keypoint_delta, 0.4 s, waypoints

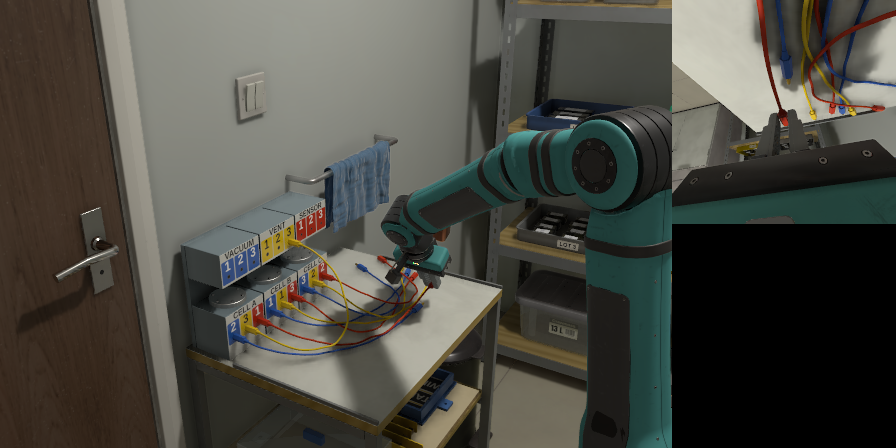R 196 706 1339, 31 84 45, -83 0 56, 12. Base. Camera 769, -1 39 92, 100 2 0

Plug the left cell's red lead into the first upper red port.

R484424477433500539446499507 B500500500
